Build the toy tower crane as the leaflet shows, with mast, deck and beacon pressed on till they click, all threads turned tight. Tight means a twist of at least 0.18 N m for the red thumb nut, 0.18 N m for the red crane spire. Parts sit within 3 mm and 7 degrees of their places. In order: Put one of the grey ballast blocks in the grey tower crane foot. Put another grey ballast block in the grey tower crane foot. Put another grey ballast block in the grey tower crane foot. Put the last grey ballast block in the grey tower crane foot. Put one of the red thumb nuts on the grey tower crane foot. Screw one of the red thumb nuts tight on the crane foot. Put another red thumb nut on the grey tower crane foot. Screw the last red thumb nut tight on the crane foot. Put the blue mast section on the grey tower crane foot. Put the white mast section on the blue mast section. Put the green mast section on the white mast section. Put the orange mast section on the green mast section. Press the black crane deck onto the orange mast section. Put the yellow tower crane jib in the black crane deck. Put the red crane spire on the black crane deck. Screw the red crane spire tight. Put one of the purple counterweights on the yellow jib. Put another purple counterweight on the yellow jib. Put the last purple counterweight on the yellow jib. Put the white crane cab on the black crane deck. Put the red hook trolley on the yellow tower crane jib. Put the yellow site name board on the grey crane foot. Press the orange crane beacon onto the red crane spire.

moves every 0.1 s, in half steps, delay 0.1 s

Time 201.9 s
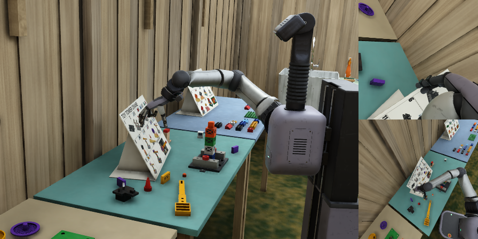C514 R477601630500600502400500501077t512494605i520584606m505584605r492534555e563563681

B523519532
R506496503 B513510518
hold
hold
hold
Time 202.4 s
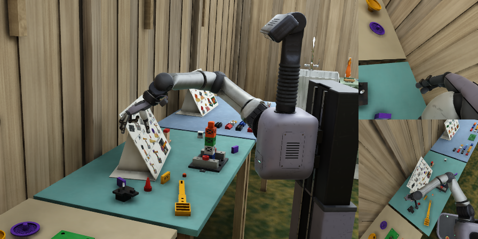C514 R466601612499600502400500492077t512494605i520584606m505584605r492534555e542563667

hold
hold
hold
hold
R495528480500476500500
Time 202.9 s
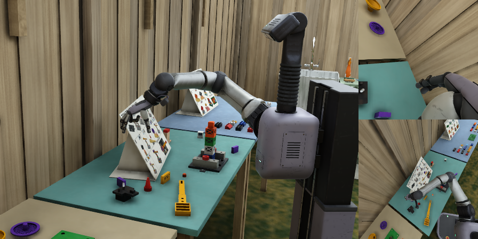C514 R466601612499600502400500492077t512494605i520584606m505584605r492534555e543563667

R485558461500452500500
R478584447500432500500
R476594444498424500500
R476596444498422500500
R476598446498422500500e454550477
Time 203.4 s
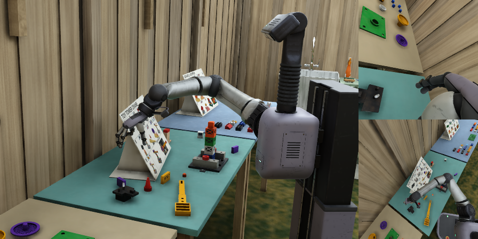C514 R462616603500600501412500453077t512494605i520584606m505584605r492534555e537568665

R476598448498424500500
R478602451498428500500
R483598461498442500500
R490588473498460500500
R495562484500478502500
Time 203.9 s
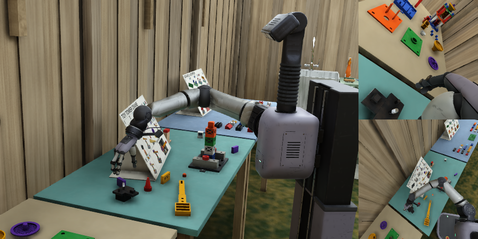C514 R458635595501600500440500420077t512494605i520584606m505584605r492534555e528579659

hold
hold
R502502498500498500500
hold
hold
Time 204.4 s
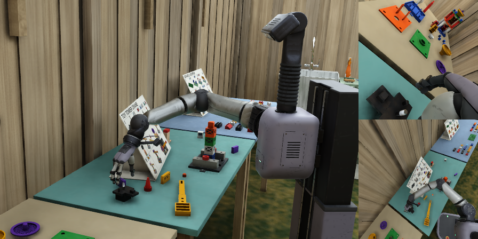C514 R457640594500600500444500417077t512494605i520584606m505584605r492534555e527581658

hold
R504518498
R504538498
R504554498
R502556498e494526494
R502550498e496524496
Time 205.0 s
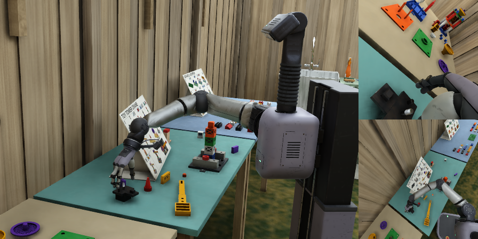C514 R458645594500600500444500417077t512494605i520584606m505584605r492534555e526583657

R502538500e496520496
R502524498e498512498
Re498508498
R502504498
hold
